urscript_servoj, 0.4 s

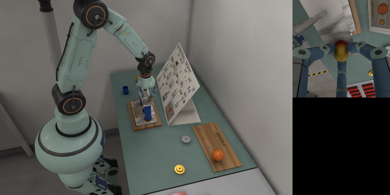R joints -18 15 127 -4 33 73, 347 117 200, -1 0 -100, 62 -78 0, 25, tips 0 -21 145, 19 10 145, -16 11 145. Torso joints 291. Base. Camera 173 -779 1010, 14 73 -66, 97 -22 -4
servoj([-0.3180, 0.2562, 2.2100, -0.0719, 0.5699, 1.2779])
rq_move(210)
set_thumb([0.000, -0.021, 0.145])
set_index([0.019, 0.010, 0.145])
set_middle([-0.016, 0.011, 0.145])
set_torso([0.291])
set_base([0.000, 0.000, 0.0000])

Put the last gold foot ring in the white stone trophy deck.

servoj([-0.2796, 0.1586, 2.1810, -0.0548, 0.6923, 1.1630])
rq_move(150)
set_thumb([0.000, -0.038, 0.146])
set_index([0.032, 0.018, 0.146])
set_middle([-0.032, 0.018, 0.146])
